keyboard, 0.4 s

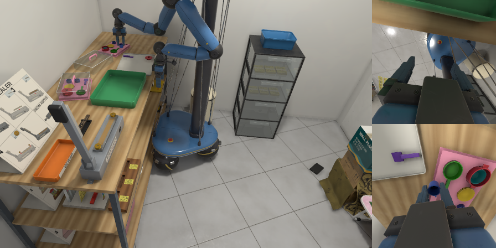R -463 816 1898, 0 100 -1, -100 0 -4, 31. L -120 838 1400, 0 100 0, 10 0 100, 94. Base. Camera 890, 4 65 76, 100 -6 0

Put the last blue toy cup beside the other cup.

R> a35 w91 e18 x5
